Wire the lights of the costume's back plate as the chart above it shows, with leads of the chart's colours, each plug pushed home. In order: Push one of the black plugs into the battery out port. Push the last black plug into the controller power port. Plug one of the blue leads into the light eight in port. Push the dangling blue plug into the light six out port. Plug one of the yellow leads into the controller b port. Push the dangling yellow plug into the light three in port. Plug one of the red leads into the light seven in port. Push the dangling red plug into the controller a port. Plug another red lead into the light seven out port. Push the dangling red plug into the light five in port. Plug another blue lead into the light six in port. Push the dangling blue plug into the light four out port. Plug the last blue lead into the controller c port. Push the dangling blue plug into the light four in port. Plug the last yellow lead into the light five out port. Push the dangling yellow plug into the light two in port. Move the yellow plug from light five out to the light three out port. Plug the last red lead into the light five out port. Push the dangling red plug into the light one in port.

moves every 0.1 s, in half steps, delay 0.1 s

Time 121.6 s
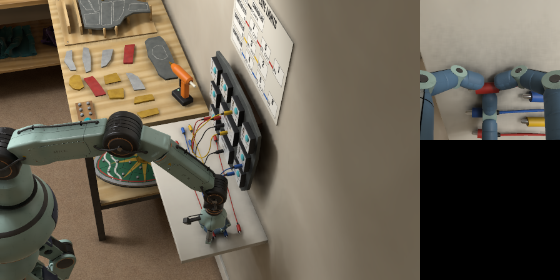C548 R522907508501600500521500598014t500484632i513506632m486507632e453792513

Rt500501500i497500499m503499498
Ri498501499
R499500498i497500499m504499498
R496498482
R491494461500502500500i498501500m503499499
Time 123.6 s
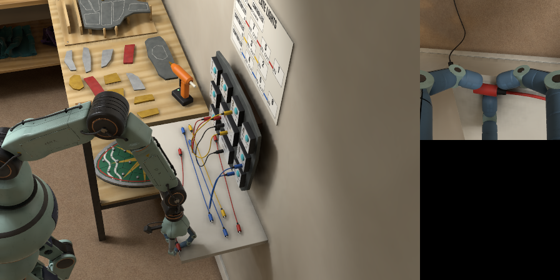C548 R493909493509597477524521595020t500482632i515509633m483509632e445773514

R503502501457502485500
R503502501452502482500
R503502501442502477500m500500501
R503502501437504474500
R503502503442504477500
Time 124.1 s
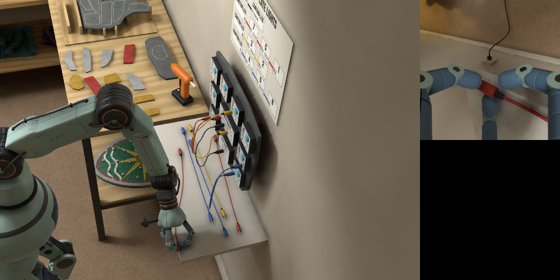C548 R494908493522576439532553578022t500481632i516509633m483509632e448780528

R503502503454502481500t500504501i496498500m504499501
R501500502475502489500m505498500
Rt500504501i496498500
R499500498497500499500t500504500i495498500m505498500
Rt500499500i495498500m505497500
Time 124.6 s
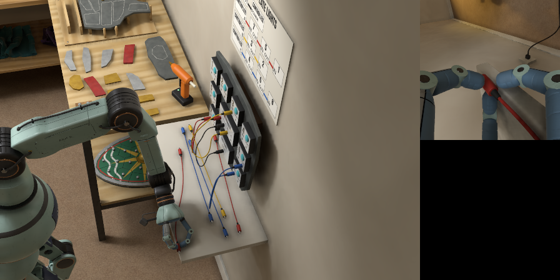C548 R494908493529550419542570558015t500485633i514508633m487507633e451794538

Ri495498500m500500499
Rt500501499i498500498m502499498
Rt500504498i495499496m504498497
hold
hold
